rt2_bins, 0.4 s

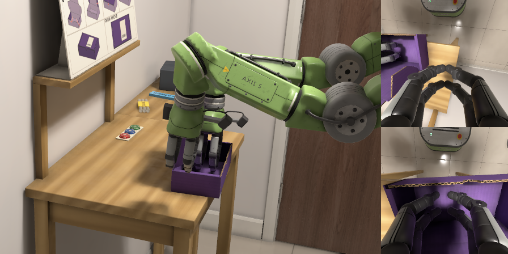R 488 -30 841, 0 6 -100, -6 100 6, 14, tips 19 -16 148, 18 14 147, -18 14 147, -18 -15 147. L 496 198 939, 11 -20 -97, -6 98 -20, 0, tips 18 8 146, 18 -5 146, -18 -6 146, -18 7 146. Base. Camera 188 1383 1498, 22 -90 -36, -96 -26 6

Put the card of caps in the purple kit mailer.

0 142 155 131 121 88 130 227 128 132 127 128 128 128 128 129 128 128 131 127 128 129 129 131 127 129 254 128 128 128 128 128 128 128 128 128 128 128 128 128 128 128
